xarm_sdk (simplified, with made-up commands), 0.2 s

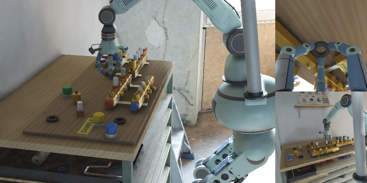R 507 98 77, 0 1 -100, 40 -92 -1, 37, tips 0 -26 146, 23 13 146, -23 13 146. Base. Camera 3 1830 700, 20 -91 -37, -98 -21 0
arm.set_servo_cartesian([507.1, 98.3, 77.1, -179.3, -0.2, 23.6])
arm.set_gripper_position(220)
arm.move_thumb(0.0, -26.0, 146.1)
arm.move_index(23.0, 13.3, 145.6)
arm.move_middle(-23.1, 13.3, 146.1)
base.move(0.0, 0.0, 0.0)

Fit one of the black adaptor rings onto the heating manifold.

arm.set_servo_cartesian([488.7, 109.2, 124.1, -179.2, 0.0, 23.7])
arm.set_gripper_position(132)
arm.move_thumb(0.0, -17.0, 142.7)
arm.move_index(11.3, 6.1, 140.6)
arm.move_middle(-11.5, 6.1, 141.1)
base.move(-0.1, 0.0, 0.0)
